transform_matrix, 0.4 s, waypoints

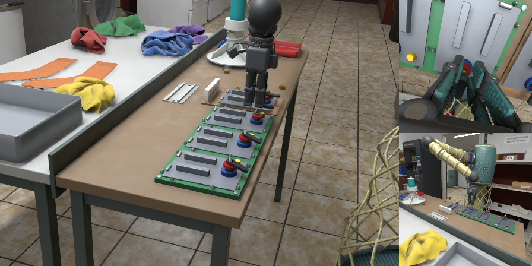R 559 -195 82, -1 0 -100, -58 -82 0, 18. Camera 1073 864 515, -29 -86 -42, -95 30 5
matrix: 0.817 -0.576 -0.007 0.559 -0.576 -0.817 0.001 -0.195 -0.006 0.003 -1.000 0.082; gripper: 0.018

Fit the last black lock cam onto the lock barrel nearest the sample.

matrix: 0.812 -0.584 -0.007 0.560 -0.584 -0.812 0.002 -0.197 -0.007 0.002 -1.000 0.067; gripper: 0.000
